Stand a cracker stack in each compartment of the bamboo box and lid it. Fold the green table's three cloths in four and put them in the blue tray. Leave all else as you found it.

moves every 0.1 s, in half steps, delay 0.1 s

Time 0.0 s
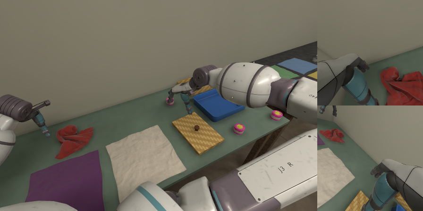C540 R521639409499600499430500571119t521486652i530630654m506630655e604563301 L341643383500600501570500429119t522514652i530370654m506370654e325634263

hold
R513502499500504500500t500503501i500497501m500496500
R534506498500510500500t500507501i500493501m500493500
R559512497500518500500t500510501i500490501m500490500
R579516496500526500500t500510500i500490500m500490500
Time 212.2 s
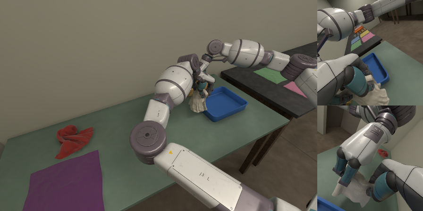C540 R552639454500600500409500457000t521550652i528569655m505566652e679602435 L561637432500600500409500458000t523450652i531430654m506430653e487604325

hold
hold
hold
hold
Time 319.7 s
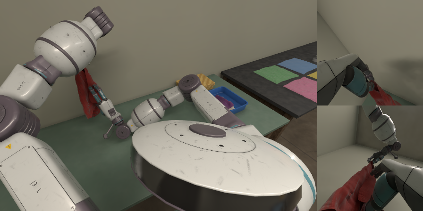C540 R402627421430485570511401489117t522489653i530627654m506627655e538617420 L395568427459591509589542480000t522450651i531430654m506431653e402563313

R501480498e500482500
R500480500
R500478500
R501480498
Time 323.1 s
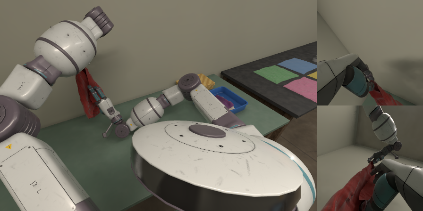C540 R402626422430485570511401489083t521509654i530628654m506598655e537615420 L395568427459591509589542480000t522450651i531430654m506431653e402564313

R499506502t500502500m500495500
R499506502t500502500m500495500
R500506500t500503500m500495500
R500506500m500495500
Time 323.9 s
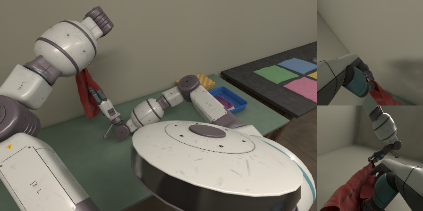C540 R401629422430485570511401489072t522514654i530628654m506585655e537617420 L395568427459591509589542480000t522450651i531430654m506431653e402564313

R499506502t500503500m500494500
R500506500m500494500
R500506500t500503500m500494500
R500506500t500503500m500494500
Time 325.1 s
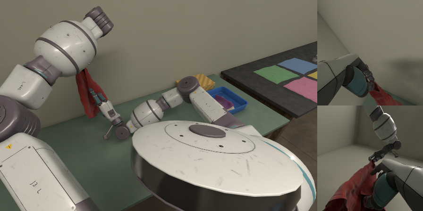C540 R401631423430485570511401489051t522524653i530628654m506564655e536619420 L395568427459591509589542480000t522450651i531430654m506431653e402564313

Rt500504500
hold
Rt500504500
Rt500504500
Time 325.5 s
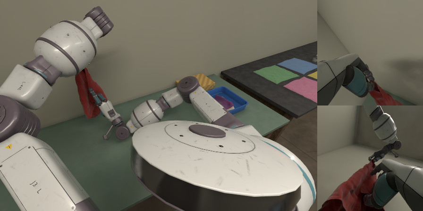C540 R401631423430485570511401489045t522529653i530628654m506560655e536619420 L395568427459591509589542480000t522450651i531430654m506431653e402564313

hold
Rt499504500
Rt499504500
Rt500504500
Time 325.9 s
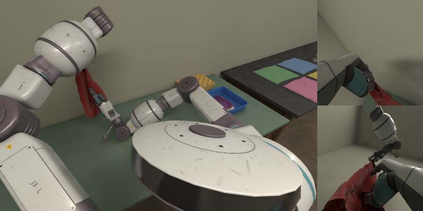C540 R401631423430485570511401489041t522533653i530628654m506560655e536619420 L395568427459591509589542480000t522450651i531430654m506431653e402564313

Rt500503500
Rt500504500
hold
Rt500504500
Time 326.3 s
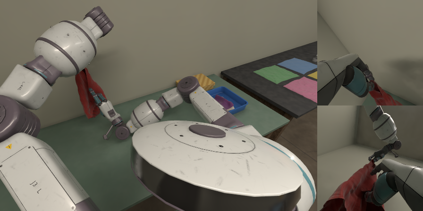C540 R401631423430485570511401489036t521537653i530628654m506560655e536619420 L395568427459591509589542480000t522450651i531430654m506431653e402564313

Rt500503500
Rt500504500
hold
Rt500504500
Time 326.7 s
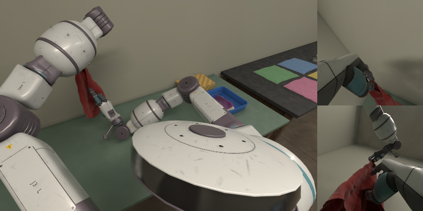C540 R401631423430485570511401489032t522542653i530628654m506560655e536619420 L395568427459591509589542480000t522450651i531430654m506431653e402564313

hold
Rt500504500
Rt500504500
hold
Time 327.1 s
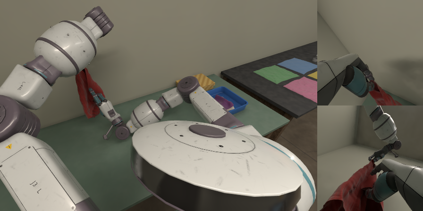C540 R401631423430485570511401489028t522546654i530628654m506560655e536619420 L395568427459591509589542480000t522450651i531430654m506431653e402564313

Rt499504500
Rt499504499
Rt500505499
Rt500507499
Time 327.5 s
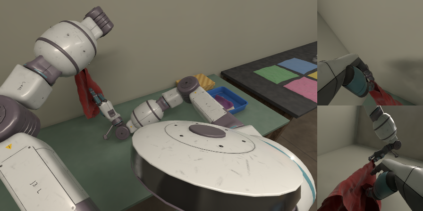C540 R401631423430485570511401489026t522548654i530628654m505562655e536619420 L395568427459591509589542480000t522450651i531430654m506431653e402564313

Rt500509497i500493502m501496498
Rt501518493i500486503m501493496
Rt502525489i499481503m501489494
Ri499486502
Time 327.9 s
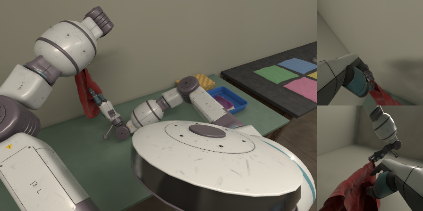C540 R401631423430485570511401489016t523555652i530620656m506562655e536619420 L395568427459591509589542480000t522450651i531430654m506431653e402564313

Ri500492501
Rt498504498
Rm501498499
hold
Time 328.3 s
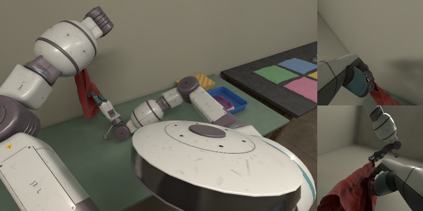C540 R401631423430485570511401489000t526573644i529606658m506554651e536619420 L395568427459591509589542480000t522450651i531430654m506431653e402564313

hold
hold
hold
hold
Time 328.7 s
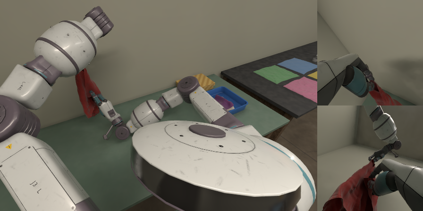C540 R401631423430485570511401489000t527574645i530606658m507556652e536619420 L395568427459591509589542480000t522450651i531430654m506431653e402564313

hold
hold
hold
hold
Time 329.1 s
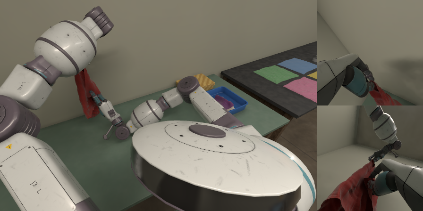C540 R401631423430485570511401489000t527574645i530606658m507556652e536619420 L395568427459591509589542480000t522450651i531430654m506431653e402564313

hold
hold
hold
hold
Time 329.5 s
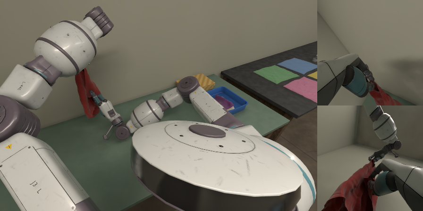C540 R401631423430485570511401489000t527574645i530606658m507556652e536619420 L395568427459591509589542480000t522450651i531430654m506431653e402564313

hold
hold
hold
hold
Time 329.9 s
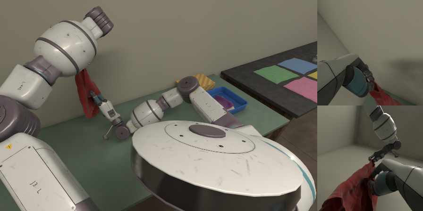C540 R401631423430485570511401489000t527574645i530606658m507556652e536619420 L395568427459591509589542480000t522450651i531430654m506431653e402564313

hold
hold
hold
hold
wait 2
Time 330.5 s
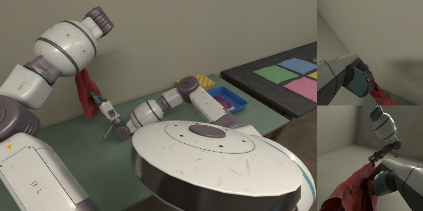C540 R401631423430485570511401489000t527574645i530606658m507556652e536619420 L395568427459591509589542480000t522450651i531430654m506431653e402564313

hold
hold
hold
hold
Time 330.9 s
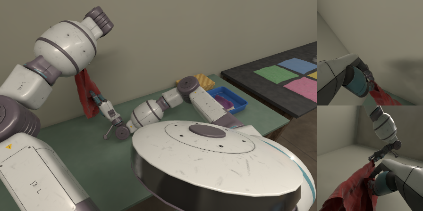C540 R401631423430485570511401489000t527574645i530606658m507556652e536619420 L395568427459591509589542480000t522450651i531430654m506431653e402564313

hold
hold
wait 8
R501498498t496498501i500498500m500499499e500492500
R501494498t495483505i500489499m499510501e500490500
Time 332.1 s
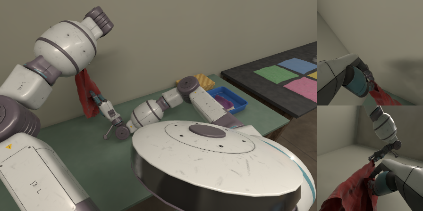C540 R401631423430485570511401489000t527574645i530606658m507556652e536619420 L395568427459591509589542480000t522450651i531430654m506431653e402564313

R501492498t495473507i500481498m499521503e500492500
R501492498t495467508i500481497m499525504
R501492498t495466506i500488498m500521502
R501494498t498481502m500510500
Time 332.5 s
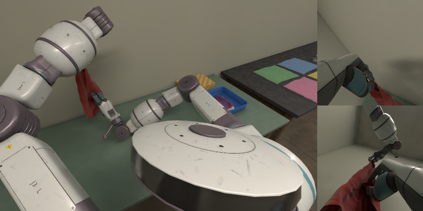C540 R401629422430485570511401489011t523550651i530587656m506574654e536618420 L395568427459591509589542480000t522450651i531430654m506431653e402564313

R501494498t499493501m500502500
R501494498t500501500
R501492498
R501494498
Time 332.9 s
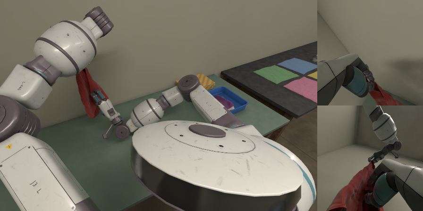C540 R401628422430485570511401489030t521532654i529582655m506583655e536617420 L395568427459591509589542480000t522450651i531430654m506431653e402564313

R500496500
hold
R500500500
hold
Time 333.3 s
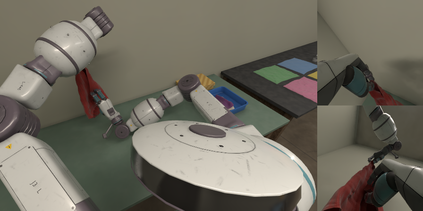C540 R401627422430485570511401489028t521534653i529582655m506582655e537617420 L395568427459591509589542480000t522450651i531430654m506431653e402564313

hold
hold
hold
hold
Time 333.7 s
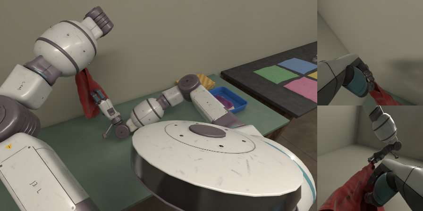C540 R401627422430485570511401489028t521534653i529582655m506582655e537617420 L395568427459591509589542480000t522450651i531430654m506431653e402564313

hold
hold
hold
hold
hold
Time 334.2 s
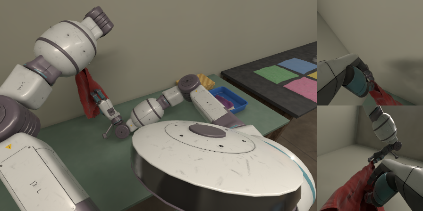C540 R401627422430485570511401489028t521534653i529582655m506582655e537617420 L395568427459591509589542480000t522450651i531430654m506431653e402564313

hold
Rt500504500i500495500m500496500
Rt500506500i500494500m500495500
Ri500493500m500494500
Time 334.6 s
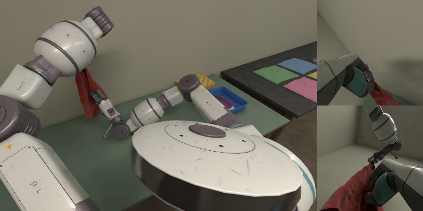C540 R401627422430485570511401489024t521536654i529580655m506580655e537617420 L395568427459591509589542480000t522450651i531430654m506431653e402564313

Rt500505500i500493500m500494500
Rt500505500i500493500m500494500
Rt500505500i500493500m500494500
Rt500505500i500493500m500494500
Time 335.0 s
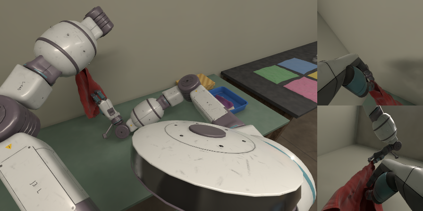C540 R401627422430485570511401489009t522542654i529571655m506573655e537617420 L395568427459591509589542480000t522450651i531430654m506431653e402564313

Rt500505500i500493500m500494500
Rt500505500i500492499m500494500
Rt500506500m500494500
Rt500507499m500494499
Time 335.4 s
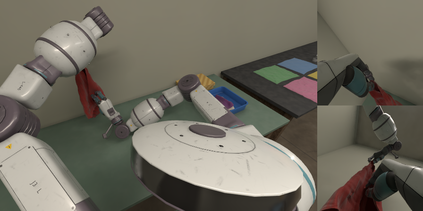C540 R401627422430485570511401489000t522546654i530564655m506565655e537617420 L395568427459591509589542480000t522450651i531430654m506431653e402564313

Rt500509498i500493498m500497499
Rt502519493i499487495m500495497
Rt503528489i499481492m501493496
Rt504530488i499480491m501492496
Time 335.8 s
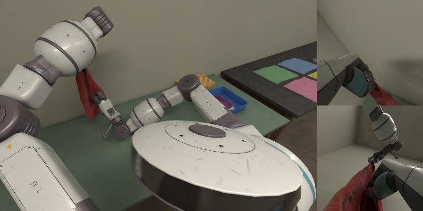C540 R401627422430485570511401489000t521548654i530563655m506561654e537617420 L395568427459591509589542480000t522450651i531430654m506431653e402564313

hold
hold
hold
hold
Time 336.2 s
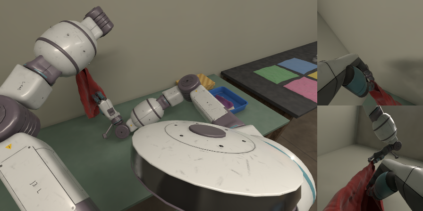C540 R401627422430485569511401489000t519550653i526563655m506561654e537617420 L395568427459591509589542480000t522450651i531430654m506431653e402564313

Rt506527489
hold
hold
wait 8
R509498501497500498500 L501502498500504500500
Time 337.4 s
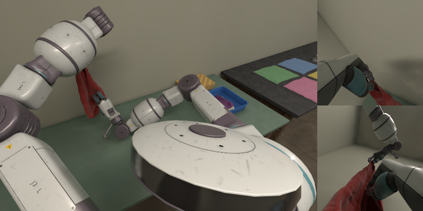C540 R401627422430485569511401489000t519550653i526563655m506561654e537617420 L395568427459591509589542480000t522450651i531430654m506431653e402564313

R518496502494498494500 L503504495502508501500
R530492505491496492500e545474512 L505508489501510503500
R541488507486494489500e560466515 L507510485501512503500
R548486507484494485500e570464514 L509512487500516500500
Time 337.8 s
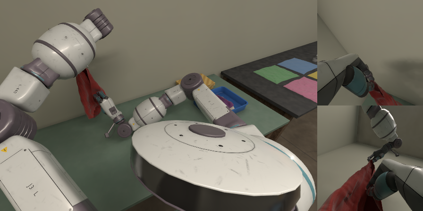C540 R405627422428490569508401493000t519550653i526563655m506561654e542614421 L396569426459590511587543476000t522450651i531430654m506431653e400564310

R552488507484494485500e575466513 L508512484500518500500
R551486509484492485500e579466510 L508512484502518501500e472506463
R550490508482492484500e581468507 L506514483502518501500
R550484508481494485500e579464503 L508512484502518501500
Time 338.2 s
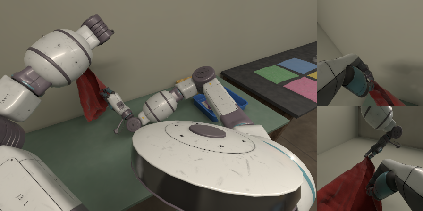C540 R415625424425506566497400505000t519550653i526563655m506561654e557607424 L398572423459590517583544466000t522450651i531430654m506431653e394567304

R550486508483494486500e578466500 L511514483500516500500
R550486508484494485500e582468498 L508514484500516500500
R550484508482494484500e581466495 L510516485500518500500
R550482508481494485500e580466490 L508518484500518500500e484512480
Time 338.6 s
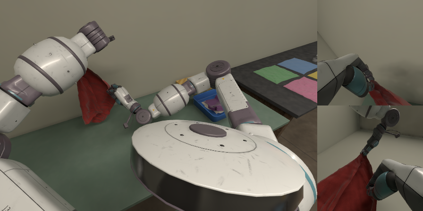C540 R427623425423524560484403519000t519551653i526564655m506561654e578599424 L400575419461589523577546455000t522450651i531430654m506431653e387570295

R547476509480494487500e578464486 L510514485502518501500e477516469
R548478507480496487500e576466485 L511516483502518501500
R547476509480496487500e576468482 L511518483502518501500
R545474508480496487500e571466479 L511518483500518500500
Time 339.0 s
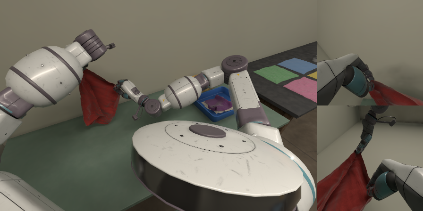C540 R436619427424538553476408530000t519551653i526564655m506561654e590593422 L402578417463588528571547447000t522450651i531430654m506431653e384573290

R545472508478496486500 L511518483500518500500
R543472506477498488500e566482478 L512520484500518500500
R542468505479498489500e565496480 L512520484502516501500
R542468505479498489500e558502480 L514520485502518501500
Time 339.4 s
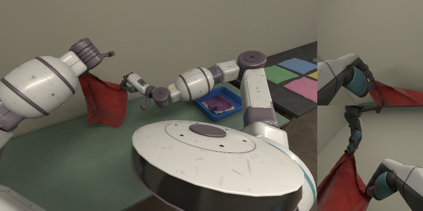C540 R445614428427552544467416543000t519551653i526564655m506561655e605588417 L405582413466588533563548438000t522450651i531430654m506431653e379576283

R541466507479500489500e552502481 L514520485500518500500
R539466506478500490500e548498481 L514520483501518498500
R539464506478500490500e545500481 L515522484501518498500
R539462506478500490500e542500482 L512522484502518501500
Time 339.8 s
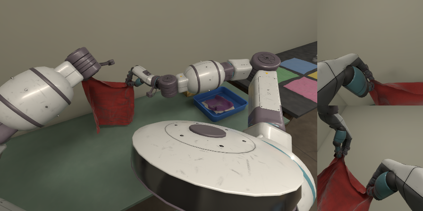C540 R454608428431564534460427555000t519551653i526565655m506561655e616588413 L408586410470587538554549431000t522450651i531430654m506431653e376581277

R539466506479500489500e534500484 L514522485502518501500
R537466505480500490500e530502486 L514522485500516500500
R536468504479500491500e526506488 L513522487500516500500
R530472505483500494500e517508492 L510518488501514498500
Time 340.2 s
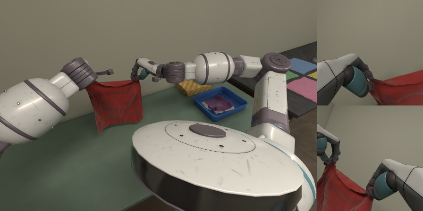C540 R462601429436573524456439566000t519552653i526565655m506561655e624589410 L411591407474587542545550425000t522450651i531430654m506431653e373585271

R524478503485500493500e514512497 L509514489501512498500
R518484502490500494500e506508499 L507510493500508500500
R512490503493500496500e502510501 L505506496500506500500
Re502506501
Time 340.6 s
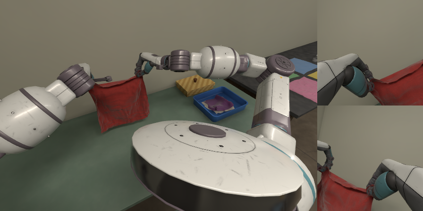C540 R468596429439578516453449572000t519552653i526565655m506561655e628591409 L413594405478587545538550422000t522450651i531430654m506431653e371588266

R502500501 L500502500
hold
hold
hold
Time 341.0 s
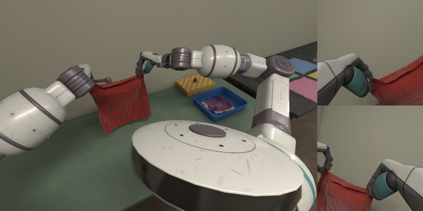C540 R469596429440578515452450572000t519552653i526565655m506561655e628591409 L413594405479587545537550422000t522450651i531430654m506431653e371589266

hold
hold
hold
hold
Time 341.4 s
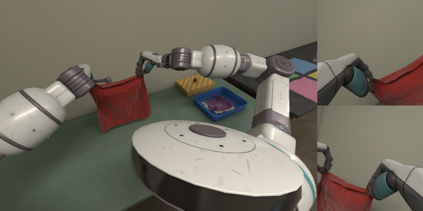C540 R469596429440578515452450572000t519552653i526565655m506561655e628591409 L413594405479587545537550422000t522450651i531430654m506431653e371589266

hold
hold
hold
hold
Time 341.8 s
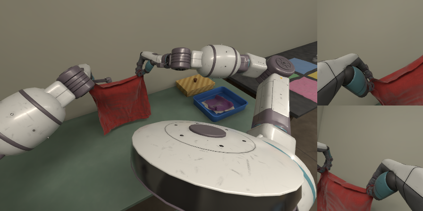C540 R468596429440578515452450572000t519552653i526565655m506561655e628591409 L413594405479587545537550422000t522450651i531430654m506431653e371589266

hold
hold
hold
hold
